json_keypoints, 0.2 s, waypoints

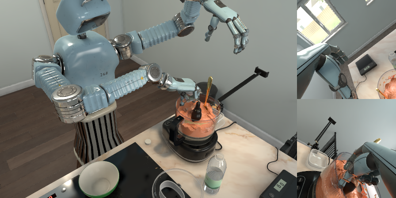R 448 248 1138, 10 5 -99, 34 94 8, 14, tips 17 62 127, 17 116 127, 7 70 82, -9 63 72, -21 60 62. L 493 340 1387, 0 0 -100, -100 0 0, 108, tips 16 -23 126, 25 -155 127, 6 -155 127, -11 -156 122, -28 -156 103. Camera 932 -358 1712, -62 50 -60, 63 78 0
{"right": {"points": [435.9, 241.7, 1256.9, 442.5, 232.0, 1136.2, 454.0, 264.0, 1139.1], "thumb": [17.2, 62.0, 127.5], "index": [16.8, 115.6, 127.5], "middle": [6.7, 69.6, 81.7], "ring": [-9.4, 63.1, 71.5], "little": [-20.7, 60.3, 62.5]}, "left": {"points": [493.0, 340.3, 1507.2, 428.9, 340.2, 1387.3, 556.9, 340.1, 1387.2], "thumb": [16.1, -22.9, 126.4], "index": [24.9, -155.2, 127.3], "middle": [6.5, -155.1, 127.3], "ring": [-11.3, -155.8, 122.4], "little": [-27.9, -155.7, 103.1]}}

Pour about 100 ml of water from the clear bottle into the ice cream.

{"right": {"points": [436.3, 241.4, 1291.5, 443.3, 232.5, 1170.9, 454.2, 262.9, 1173.7], "thumb": [16.1, 63.2, 127.3], "index": [17.0, 115.5, 127.7], "middle": [7.0, 68.6, 81.1], "ring": [-9.5, 63.5, 71.4], "little": [-20.1, 60.3, 62.4]}, "left": {"points": [492.9, 340.3, 1507.3, 428.8, 340.2, 1387.4, 556.8, 340.1, 1387.3]}}
